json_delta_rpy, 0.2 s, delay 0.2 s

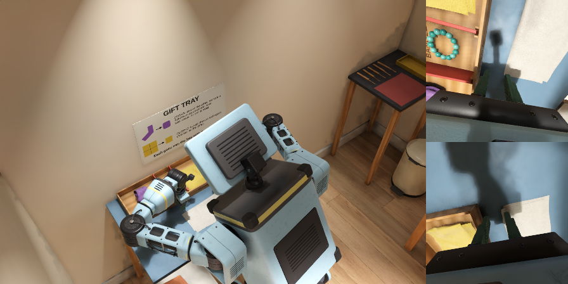R 429 -104 50, 0 1 -100, -99 14 0, 32. L 467 113 49, 1 0 -100, -99 15 -1, 32. Base. Camera -432 709 1623, 50 -46 -73, -69 -72 -3

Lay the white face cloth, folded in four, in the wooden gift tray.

{"right": {"position": {"x": -2.3, "y": 1.9, "z": 3.2}, "rotation": {"roll": 2.6, "pitch": 2.3, "yaw": 13.3}}, "left": {"position": {"x": -23.5, "y": 2.0, "z": 4.3}, "rotation": {"roll": -1.2, "pitch": -1.2, "yaw": 13.3}}}
